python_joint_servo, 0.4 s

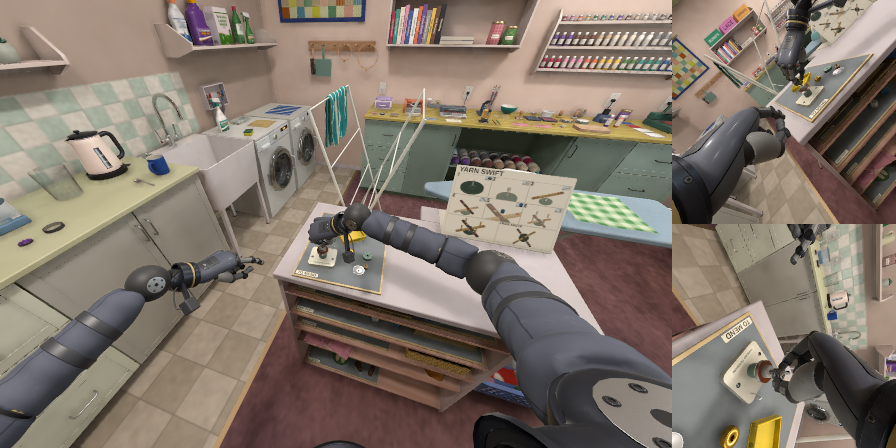R joints 57 36 -63 85 59 -47 -36, 663 -141 92, 45 -16 -88, 35 94 0, 5, tips 15 32 124, 16 60 125, 7 44 68, -10 40 60, -21 39 54. L joints 43 43 -52 95 80 -39 -25, 585 113 99, 20 -29 -94, -54 77 -35, 0, tips 33 -78 95, 29 -109 121, 6 -40 64, -9 -37 59, -22 -37 54. Torso joints 788. Base. Head -17 40. Camera 132 -25 629, 73 -23 -64, -29 -96 0
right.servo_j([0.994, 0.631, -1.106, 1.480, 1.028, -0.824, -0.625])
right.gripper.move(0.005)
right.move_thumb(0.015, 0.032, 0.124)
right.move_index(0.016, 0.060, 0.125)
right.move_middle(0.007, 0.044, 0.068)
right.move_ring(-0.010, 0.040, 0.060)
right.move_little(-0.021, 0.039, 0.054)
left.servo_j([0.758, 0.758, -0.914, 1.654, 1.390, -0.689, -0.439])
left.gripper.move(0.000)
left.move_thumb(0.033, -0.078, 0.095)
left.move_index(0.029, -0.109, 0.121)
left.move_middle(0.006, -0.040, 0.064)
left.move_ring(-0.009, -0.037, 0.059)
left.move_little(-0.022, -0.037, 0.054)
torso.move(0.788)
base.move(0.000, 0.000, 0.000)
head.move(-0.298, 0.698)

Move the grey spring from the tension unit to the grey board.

right.servo_j([1.048, 0.645, -1.084, 1.527, 1.055, -0.900, -0.603])
right.gripper.move(0.000)
right.move_thumb(0.016, 0.038, 0.122)
right.move_index(0.017, 0.053, 0.123)
right.move_middle(0.007, 0.045, 0.066)
right.move_ring(-0.010, 0.041, 0.059)
right.move_little(-0.021, 0.040, 0.053)
left.move_thumb(0.033, -0.079, 0.095)
left.move_index(0.029, -0.110, 0.122)
left.move_little(-0.022, -0.038, 0.054)
head.move(-0.296, 0.698)
